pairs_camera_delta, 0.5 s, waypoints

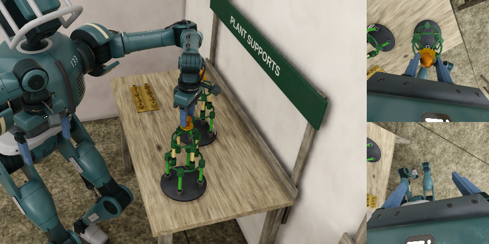R -341 60 987, -3 78 63, -58 49 -65, 110. L 12 -10 1270, -4 77 63, -47 54 -70, 39. Base. Camera 1740, 4 -78 -63

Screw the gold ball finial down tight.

R: position x=+0 y=+0 z=+0 rotation rx=+0.1 ry=-0.1 rz=+0.2 | L: position x=+1 y=+0 z=+0 rotation rx=+2.8 ry=-49.1 rz=-40.3 | base forward=+0 left=+0 turn_left=+0.0
